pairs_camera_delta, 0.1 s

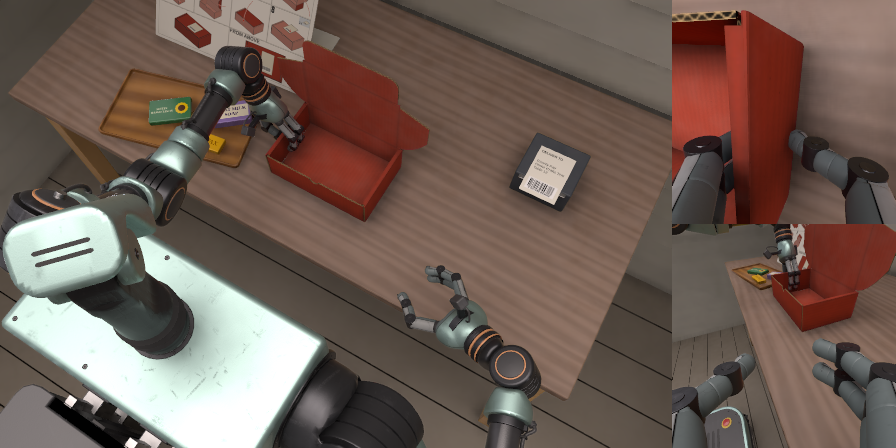R 150 114 1157, -55 -50 67, 79 -58 22, 49, tips 0 -34 145, 12 33 147, -12 33 147. L -104 -183 1434, 37 55 75, -77 -27 57, 5, tips 0 11 143, 12 -11 144, -12 -11 144. Base. Camera 2030, -6 -41 -91

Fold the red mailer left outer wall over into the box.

R: position x=+0 y=+0 z=+0 grip=+1 thumb thumb_x=+0 thumb_y=+0 thumb_z=+0 index index_x=+0 index_y=+0 index_z=+0 middle middle_x=+0 middle_y=+0 middle_z=+0 | L: position x=+0 y=+3 z=+2 rotation rx=-0.1 ry=+0.1 rz=+0.0 grip=+2 thumb thumb_x=+0 thumb_y=+2 thumb_z=+0 index index_x=+0 index_y=-2 index_z=+0 middle middle_x=+0 middle_y=-2 middle_z=+0 | base forward=+0 left=+0 turn_left=+0.0
